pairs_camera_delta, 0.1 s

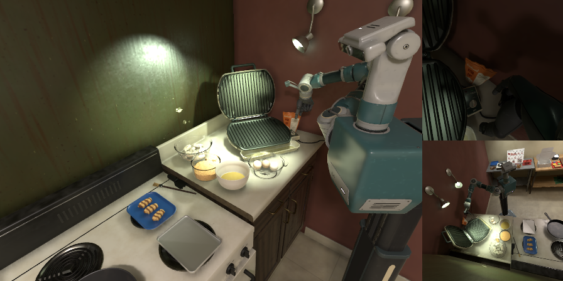R 503 -146 1299, -13 89 43, 59 -28 76, 43, tips 15 7 124, 15 87 126, 6 43 74, -10 40 66, -22 39 60. Base. Camera 714, -7 -87 -49

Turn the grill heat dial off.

position x=-4 y=-2 z=-27 rotation rx=-0.8 ry=-4.9 rz=-2.6 grip=+23 thumb thumb_x=+0 thumb_y=-17 thumb_z=-1 index index_x=+0 index_y=+17 index_z=-1 middle middle_x=+0 middle_y=+0 middle_z=+0 ring ring_x=+0 ring_y=+0 ring_z=-1 little little_x=+0 little_y=+1 little_z=+0 | base forward=+0 left=+0 turn_left=+0.0
